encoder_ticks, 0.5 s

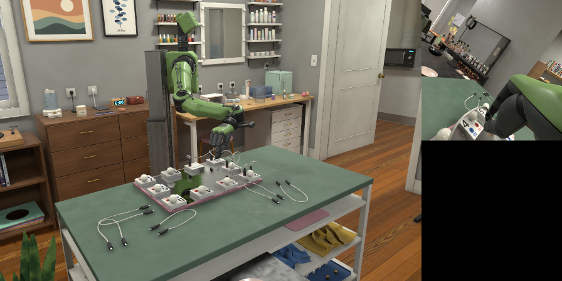R joints 6 67 64 -91 96, 287 -793 980, -23 -44 -87, -40 -77 50, 1, tips 13 35 125, 16 58 126, 7 45 66, -10 42 58. Torso joints 721. Base. Camera 351 -2027 1415, -7 95 -29, 100 7 -2
2112,2807,2778,1007,3139,1,13,35,125,16,58,126,7,45,66,-10,42,58,721,0,0,2048

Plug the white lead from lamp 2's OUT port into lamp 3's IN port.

2177,2770,2734,1005,3332,0,15,43,123,17,50,124,7,45,65,-10,42,59,722,0,0,2048
